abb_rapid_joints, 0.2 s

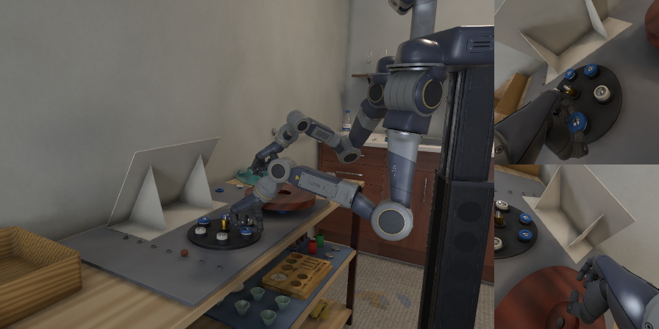R joints 49 41 -78 109 19 -84 40, 489 -152 138, -1 -1 -100, 100 2 -1, 10, tips 18 29 106, 18 65 108, 6 43 74, -10 40 66, -22 39 60. L joints 38 11 -51 97 5 -67 6, 496 144 37, 0 0 -100, -99 15 0, 20, tips 17 -22 106, 17 -69 107, 6 -44 66, -10 -41 59, -22 -40 54. Torso joints 651. Base. Camera 269 1132 455, 22 -96 -20, -97 -22 1
T_ROB_R: MoveAbsJ [49.4,41.1,-78.2,108.9,19.4,-84.4,39.9], vmax, fine, tool0;
T_ROB_R: g_MoveTo 10.1;
T_ROB_R: Set_thumb [17.6,29.1,106.2];
T_ROB_R: Set_index [17.6,65.2,108.0];
T_ROB_R: Set_middle [6.5,43.2,73.7];
T_ROB_R: Set_ring [-10.0,40.4,66.2];
T_ROB_R: Set_little [-21.6,39.3,59.8];
T_ROB_L: MoveAbsJ [38.3,11.3,-51.2,96.6,5.3,-66.7,6.1], vmax, fine, tool0;
T_ROB_L: g_MoveTo 19.8;
T_ROB_L: Set_thumb [16.8,-21.8,106.2];
T_ROB_L: Set_index [16.9,-69.5,107.5];
T_ROB_L: Set_middle [6.2,-43.6,66.4];
T_ROB_L: Set_ring [-9.6,-41.2,59.3];
T_ROB_L: Set_little [-21.5,-40.4,53.9];
Set_torso [651.4];
Set_base [0.0,0.0,0.0];

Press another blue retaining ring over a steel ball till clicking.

T_ROB_R: g_MoveTo 10.3;
T_ROB_R: Set_thumb [17.6,29.6,106.5];
T_ROB_R: Set_middle [6.5,43.1,73.5];
T_ROB_R: Set_ring [-10.0,40.5,66.2];
T_ROB_R: Set_little [-21.3,38.9,59.5];
T_ROB_L: MoveAbsJ [38.4,11.2,-51.2,96.6,5.2,-66.6,6.0], vmax, fine, tool0;
T_ROB_L: g_MoveTo 18.1;
T_ROB_L: Set_thumb [16.8,-22.3,106.7];
T_ROB_L: Set_index [16.9,-68.0,107.5];
T_ROB_L: Set_middle [6.2,-43.6,66.8];
T_ROB_L: Set_ring [-9.6,-41.3,59.2];
T_ROB_L: Set_little [-21.3,-40.4,53.8];
